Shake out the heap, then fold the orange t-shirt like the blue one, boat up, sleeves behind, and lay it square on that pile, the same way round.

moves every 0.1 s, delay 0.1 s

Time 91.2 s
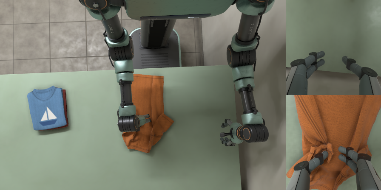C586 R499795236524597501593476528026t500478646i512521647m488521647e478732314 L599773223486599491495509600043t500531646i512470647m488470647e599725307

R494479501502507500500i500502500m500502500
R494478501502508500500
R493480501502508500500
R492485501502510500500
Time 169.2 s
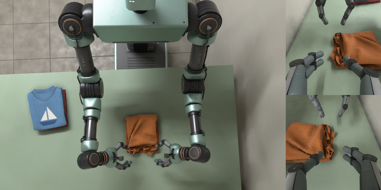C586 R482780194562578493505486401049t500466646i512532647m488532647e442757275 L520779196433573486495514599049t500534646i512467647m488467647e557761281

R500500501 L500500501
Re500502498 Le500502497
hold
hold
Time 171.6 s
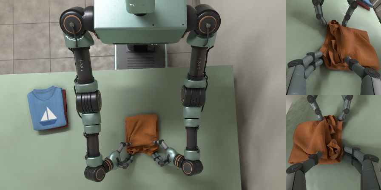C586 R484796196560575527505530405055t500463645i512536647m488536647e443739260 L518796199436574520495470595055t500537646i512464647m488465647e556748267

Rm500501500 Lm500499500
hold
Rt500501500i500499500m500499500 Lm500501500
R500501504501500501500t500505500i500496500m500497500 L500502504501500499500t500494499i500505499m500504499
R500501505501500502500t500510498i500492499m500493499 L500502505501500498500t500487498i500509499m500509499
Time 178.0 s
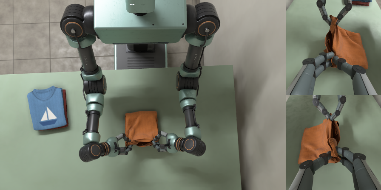C586 R483779209562578504505501400002t500491644i512510646m488511646e444765280 L517779212438578498495499600000t500506643i512494645m488493646e553768285

hold
hold
hold
hold
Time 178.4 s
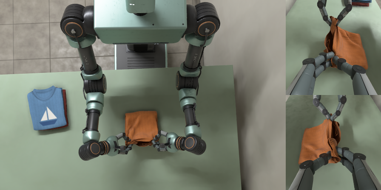C586 R483779210563578503505500400002t500491644i512510646m488511646e444766280 L517779212437578497495499600000t500506643i512494645m488493646e553768286

R500497501 L500497502
R500493501e500494499 L500493501e500495499
R500488501e500487499 L500488501e500488499
R500481501e500481499 L500482501e500481500
R500477501e500478498 L500477501e500478499
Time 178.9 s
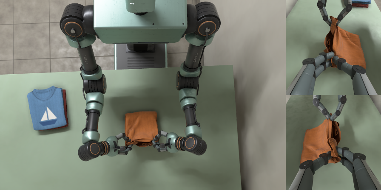C586 R483776210563578503505500400002t500491644i512510646m488510646e444764280 L517776212437578497495499600000t500506643i512494645m488493646e553766286

R500472501e500476497 L500472501e500476497
R500475501e500477498 L500474501e500477498
R500476501e500478498 L500476501e500478499
R500479501e500479499 L500479501e500479500
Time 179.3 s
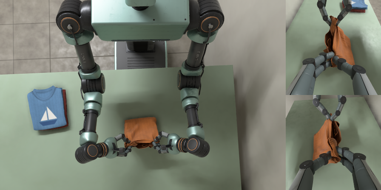C586 R483767210563578503505500400002t500491644i512510646m488510646e444754280 L517767212437578497495499600000t500506643i512494645m488493646e553757285

R500478501e500478499 L500479501e500479500
R500478502e500478499 L500479502e500479500
R500480502e500479500 L500480502e500479500
R500478501e499478499 L500478501e500478499
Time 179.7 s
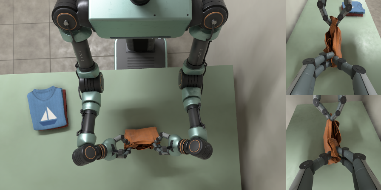C586 R483758209563578503505500400002t500491644i512510646m488510646e444745280 L517758212437578497495499600000t500506643i512494645m488493646e553748285

R500477501e499477498 L500476501e500477499
R499477501e499477499 L500477501e500478499
R499478501e499478499 L500478501e500478499
R500478501e500478499 L500479501e500478499
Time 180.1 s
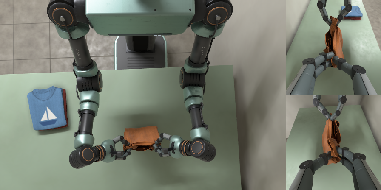C586 R483748210563578503505500400002t500491644i512510646m488510646e444736280 L517748212437578497495499600000t500506643i512494645m488493646e553739285

R500478501e500478499 L500478501e500478499
R500480501e500479499 L501480502e500479500
R500481501e500479500 L501481502e500479500
R500485502e500481501 L500485501e500481501
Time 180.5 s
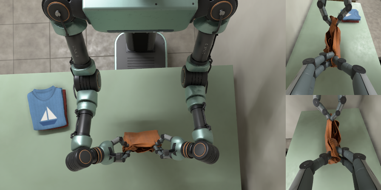C586 R483739209563578503505500400002t500491644i512510646m488510646e444727280 L517739212437578497495499600000t500506643i512494645m488493646e553730285

R500491502e500487501 L500490501e500487501
hold
R500499501
hold
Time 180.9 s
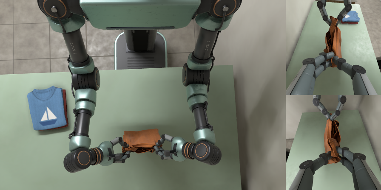C586 R483735210563578503505500400002t500491644i512510646m488510646e444722281 L517735213437578497495499600000t500506643i512494645m488493646e553725286

hold
hold
hold
hold
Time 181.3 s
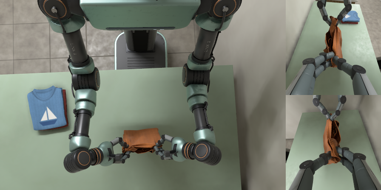C586 R483735209563578503505500400002t500491644i512510646m488510646e444722280 L517735212437578497495499600000t500506643i512494645m488493646e553725286

hold
hold
hold
hold
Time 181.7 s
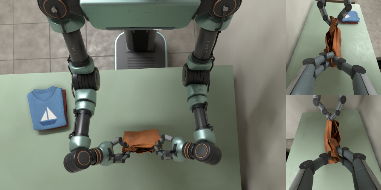C586 R483735210563578503505500400002t500491644i512510646m488510646e444722280 L517735212437578497495499600000t500506643i512494645m488493646e553725286

hold
hold
hold
hold
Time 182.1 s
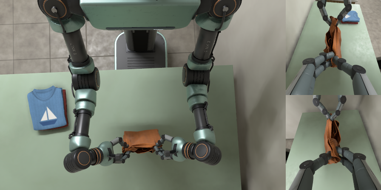C586 R483735210563578503505500400002t500491644i512510646m488510646e444722280 L517735212437578497495499600000t500506643i512494645m488493646e553725286

B500499500
B499494501
B497487503
B495479504
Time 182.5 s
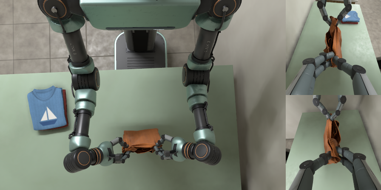C586 R483735210562578503505500400002t500491644i512510646m488510646e443722281 L517735212437577497495499600000t500506643i512494645m488493646e552725286

L496498502 B494471505
B492464506
B491457508
B490451509
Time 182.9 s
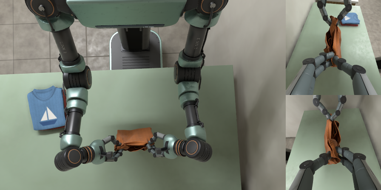C586 R474735212562578504507500400002t500491644i512510646m488510646e433722282 L507735215437577496493499600000t500506643i512494645m488493646e541725289

B489446510
B488442510
B487437511
B487435512
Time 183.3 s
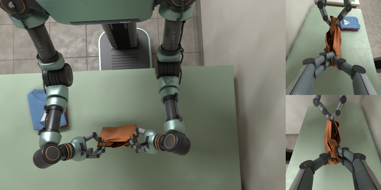C586 R455735215562578506510500400002t500491644i512510646m488510646e412722284 L489735219437577495491499600000t500506643i512494645m488493646e521725294

B486432512
B486430512
B485428513
B485428513
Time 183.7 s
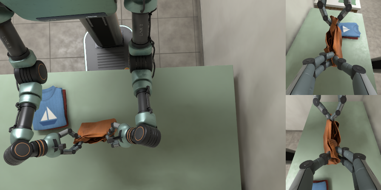C586 R430735219562578508513500401002t500491644i512510646m488510646e386722286 L464735224437578492487499599000t500506643i512494645m488493646e494725300

B485430513
B486430513
B487433512
B487436511
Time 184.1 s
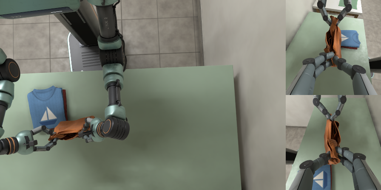C586 R405735222562578511517500401002t500491644i512510646m488510646e358722287 L438735229438578490483499599000t500506643i512494645m488493646e465725306

B487440511
B488445510
B490450509
B491455508
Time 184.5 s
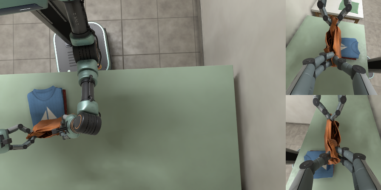C586 R383735223562578513520500402002t500491644i512510646m488510646e334722288 L416735231438578488480499598000t500506643i512494645m488493646e441725309

B492461507
B493468506
B495476505
B497483503
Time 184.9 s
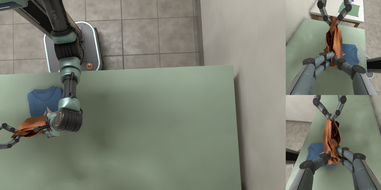C586 R368735224561578514522500403002t500491644i512510646m488510646e318722287 L401735233439578487478499598000t500506643i512494645m488493646e424725311

B498491501
hold
hold
hold
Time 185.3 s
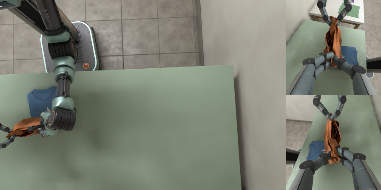C586 R364735224561578514523500403002t500491644i512510646m488510646e314722287 L397735233439578486477499597000t500506643i512494645m488493646e420725312

hold
hold
hold
hold
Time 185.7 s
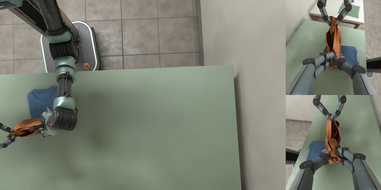C586 R365735224561578514523500403002t500491644i512510646m488510646e314722287 L398735233438578486477499597000t500506643i512494645m488493646e420725312

hold
hold
hold
hold
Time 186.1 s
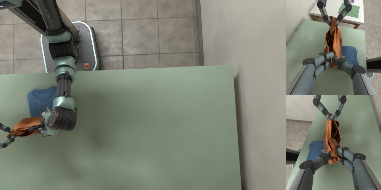C586 R365735224561578514523500403002t500491644i512510646m488510646e314722287 L398735233438578486477499597000t500506643i512494645m488493646e420725312

hold
hold
hold
hold
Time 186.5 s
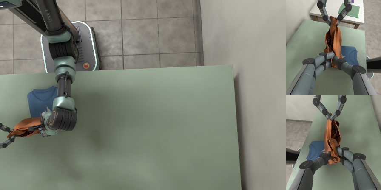C586 R365735224561578514523500403002t500491644i512510646m488510646e314722287 L398735233438578486477499597000t500506643i512494645m488493646e420725312

R499500497497500499500 L500500496497501500500
R499502493494501498500 L500502491494501500500
R498503493493501497500 L499504490492501499500
R498504494493501497500 L499504491492501499500
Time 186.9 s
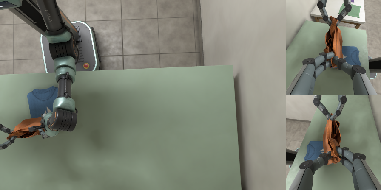C586 R365736222562578511522496403002t500491644i512510646m488510646e313723288 L398735231438577484478503598000t500506643i512494645m488493646e420724311

R498505495493501497500 L499504493492501500500
R499505496493502498500 L500505495493501500500
R499506498493502498500 L500507497493501500500
R500506499494501497500i500492497 L500507498493501499500
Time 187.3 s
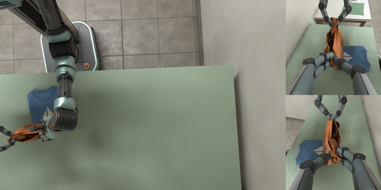C586 R364738219565576502520485403002t500491644i512510646m488510646e311725290 L397738227438575476480514597000t500506643i512494645m488493646e419726313

R500508501495500497500 L500508500494501500500
R500509501496500498500 L499509502495500500500
R499512502497500499500 L500511503496500500500
R499512503497500499500 L500511503497500500500
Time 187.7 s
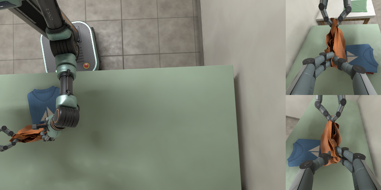C586 R364742219568573496519477404002t500491644i512510646m488510646e310728294 L397742226439573471481523596000t500506643i512494645m488493645e419728316

R499512504497500499500 L500512503497500500500
R499509504497500499500 L499510504496500500500
R499508506497500499500 L499508507496500500500
R498506510496500499500 L499506510497500500500
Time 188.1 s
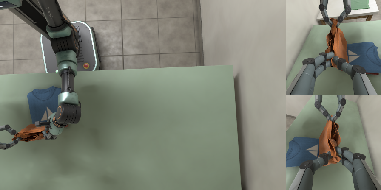C586 R364747220569572493518473405002t500491644i512510646m488510646e308731298 L397747227439572467481527594000t500506643i512494645m488493645e418731321

R498505514496500499500 L498505514497500500500
R497504518497500498500 L497504517496501500500
R496504521497500498500 L496504520496501500500
R496505522496499499500 L496505522496500500500
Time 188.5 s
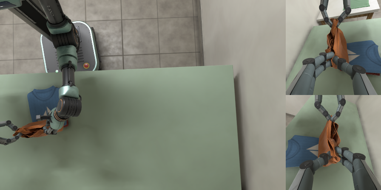C586 R363750225571570490518468407002t500491644i512509646m488510646e307734305 L396750232439570464482532593000t500506643i512494645m488493645e417734327

R496505521496499499500 L496505522497500500500
R497505521497500499500 L496505521497500500500
R497507520498500499500 L496506520497501500500
R497508518498500499500 L497508519
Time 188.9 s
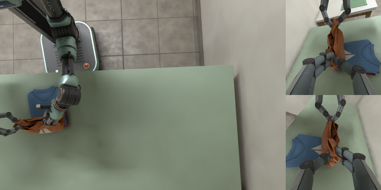C586 R362752232572568487518463409002t500491644i512509646m488510646e305738316 L395752240439569461482536591000t500506643i512494645m488493645e415738338

R496509518 L497509518498500500500
R496509519498500500500t500508497 L497510518
R497510519 L496510519498500500500
R497511519498499499500 L497511519498500500500
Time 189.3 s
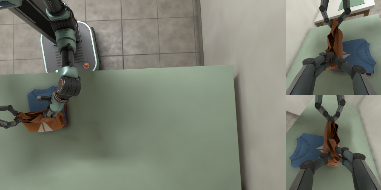C586 R360756241572567484517460410002t500491644i512509646m488510646e303740325 L393756248439567459482539590000t500506643i512494645m488493645e413740347

R497512519498499499500m500492497 L497512519498500500500
R497512518498500500500 L497512518498500499500
R497512517498500500500 L497512518498500499500
R497513517498500500500 L497513517498500500500
